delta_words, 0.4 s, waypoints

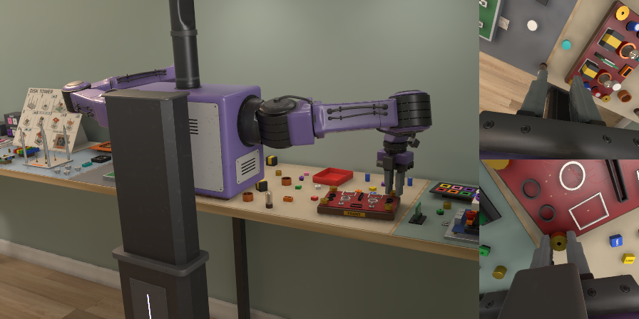R 432 551 1494, 0 100 0, -73 0 68, 22. L -204 417 1758, 0 100 0, 97 0 -23, 32. Base. Camera 600, -1 28 96, 100 5 0

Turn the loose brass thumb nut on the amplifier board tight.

R right 0 cw 62 close 22 L right 0 B500500500
